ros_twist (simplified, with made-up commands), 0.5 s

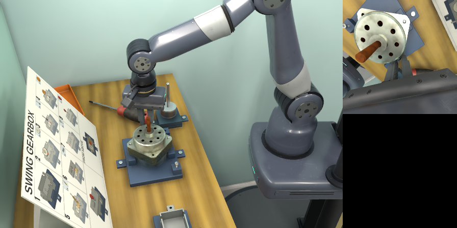R 501 67 84, -1 -1 -100, 99 -13 -1, 12. Base. Camera 417 885 791, 1 -77 -63, -100 0 -1

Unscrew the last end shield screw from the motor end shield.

twist: {linear: {x: 0.007, y: 0.001, z: 0.000}, angular: {x: 0.00, y: 0.00, z: 1.30}}
gripper: {position: 0.006}
cmd_vel: {linear: {x: 0.000, y: 0.000}, angular: {z: 0.000}}
